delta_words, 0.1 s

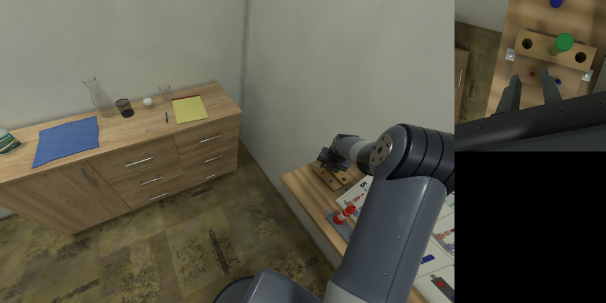R 441 660 486, 20 94 28, 83 -1 -56, 30. Base. Camera 732, 0 75 66, 100 0 0

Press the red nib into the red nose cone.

R down 1 away 4 tipaway 0 B500500500
